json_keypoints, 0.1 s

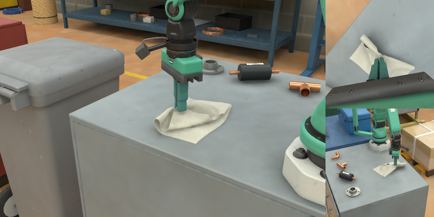R 260 227 966, 0 0 -100, 96 27 0, 3. Camera -468 369 1310, 89 -12 -43, -14 -99 -1
{"arm": {"points": [259.8, 227.3, 1085.7, 249.1, 224.4, 965.6, 270.9, 230.6, 965.7]}}

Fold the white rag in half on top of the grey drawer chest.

{"arm": {"points": [210.8, 222.9, 1100.4, 201.2, 221.5, 980.4, 220.9, 224.5, 980.5]}}
